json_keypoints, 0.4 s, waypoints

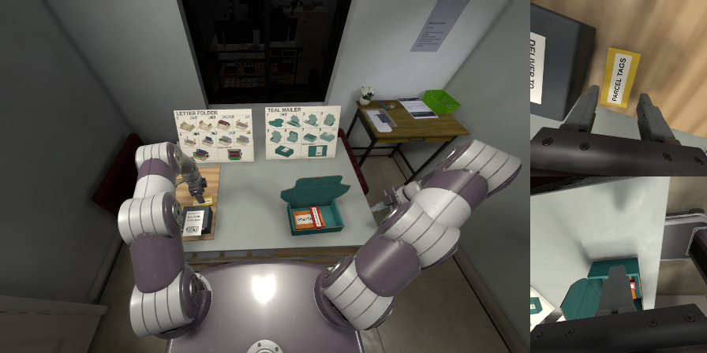R 365 -468 168, 14 29 -95, -99 -3 -15, 0. L 516 288 74, -1 0 -100, 98 19 -1, 54. Base. Camera 17 -4 871, 60 -2 -80, -4 -100 0
{"right": {"points": [349.1, -502.9, 281.9, 375.3, -467.8, 169.7, 355.6, -468.3, 166.7]}, "left": {"points": [517.6, 288.5, 194.2, 552.6, 295.3, 73.8, 479.9, 281.5, 74.6]}, "base": [0.0, 0.0, 0.000]}

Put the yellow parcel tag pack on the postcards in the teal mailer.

{"right": {"points": [349.3, -503.0, 281.9, 375.4, -467.8, 169.7, 355.6, -468.3, 166.7]}, "left": {"points": [516.0, 286.4, 143.3, 551.4, 293.1, 23.0, 478.7, 279.6, 23.6]}}
